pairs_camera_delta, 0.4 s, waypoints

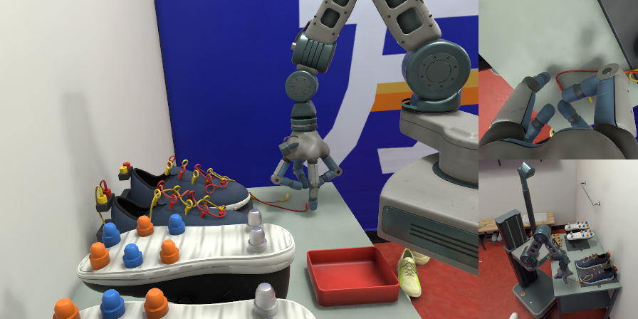R 165 85 894, 9 97 23, -16 -22 96, 27, tips 0 -34 167, 21 0 125, 0 12 128, -21 0 125. Base. Camera 433, -7 -94 -34

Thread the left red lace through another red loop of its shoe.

rotation rx=-0.1 ry=-0.7 rz=-0.3 grip=+31 thumb thumb_x=+0 thumb_y=-44 thumb_z=-3 index index_x=+0 index_y=+0 index_z=+0 middle middle_x=+0 middle_y=-10 middle_z=-4 ring ring_x=+0 ring_y=+0 ring_z=+0 | base forward=+0 left=+0 turn_left=+0.1
